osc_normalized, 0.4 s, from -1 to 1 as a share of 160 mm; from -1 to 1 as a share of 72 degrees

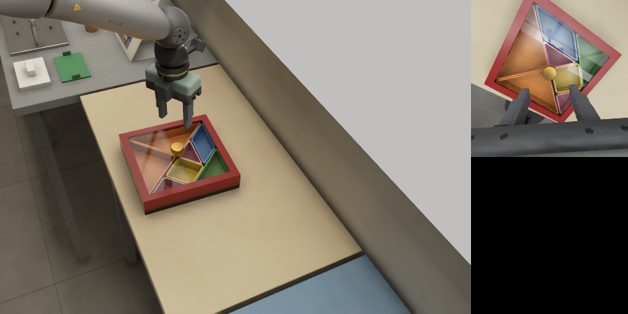R 614 100 164, 0 0 -100, 57 -82 0, 56. Camera 360 -664 853, 33 62 -71, 90 -43 5

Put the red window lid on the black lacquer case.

done
